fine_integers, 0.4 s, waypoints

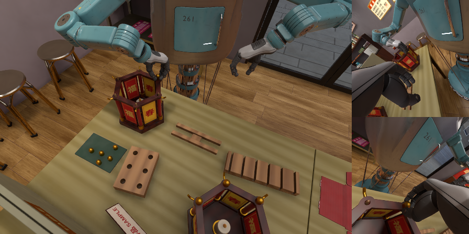R 316 -173 982, 0 0 -100, -46 89 0, 9, tips 15 33 124, 24 62 126, 5 54 124. L 360 141 1033, 0 0 -100, 2 100 0, 30, tips 15 -25 125, 24 -69 125, 7 -69 125. Base. Camera 907 -156 1500, -60 6 -80, 7 100 3
31578,-17312,98151,-7455,30511,-60,912,1547,3344,12393,2439,6156,12585,533,5358,12398,36006,14066,103330,305,31396,28,2979,1495,-2457,12459,2397,-6942,12536,696,-6930,12547,0,0,0

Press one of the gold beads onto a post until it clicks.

31489,-17396,99125,-7463,30495,-65,1449,1548,3196,12392,2440,6504,12583,533,5785,12392,35982,14073,103328,303,31393,27,3018,1511,-2452,12457,2393,-7009,12534,693,-6996,12545,-3,2,0
